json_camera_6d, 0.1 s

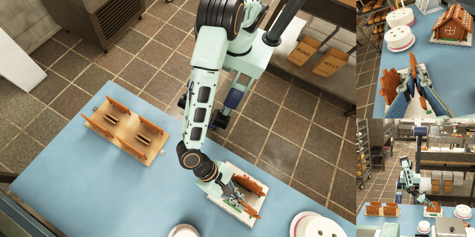R 211 285 629, 64 66 38, -57 75 -34, 6. Base. Camera 819, 5 -39 -92
{"arm": {"position": [0.211, 0.285, 0.629], "rotation": [0.512, 0.001, -0.859, -0.570, 0.748, -0.339], "gripper": 0.006}, "base": [0.000, 0.000, 0.000]}

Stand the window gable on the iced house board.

{"arm": {"position": [0.211, 0.293, 0.644], "rotation": [0.514, -0.011, -0.858, -0.563, 0.750, -0.347], "gripper": 0.000}, "base": [0.000, 0.000, 0.000]}
